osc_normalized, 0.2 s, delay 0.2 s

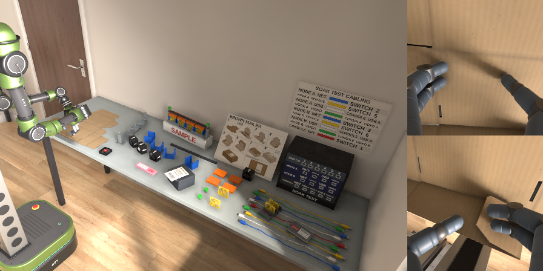R 401 -51 57, -10 36 -93, 25 -89 -37, 30, tips 0 -23 129, 12 22 130, -12 26 132. L 512 49 19, 1 1 -100, 3 -100 0, 74, tips 0 45 146, 12 -45 147, -12 -48 147. Base. Camera -584 -1607 1143, 74 41 -54, 52 -85 7

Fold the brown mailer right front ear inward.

[0.208, -0.149, 0.102, -0.055, -0.012, -0.056, 0.27, 0.000, -0.015, 0.000, 0.000, 0.017, 0.000, 0.000, 0.005, -0.007, 0.000, 0.000, 0.000, 0.000, 0.000, 0.000, -0.11, 0.000, 0.000, 0.000, 0.000, 0.000, 0.000, 0.000, 0.007, -0.003, 0.000, 0.000, 0.000]
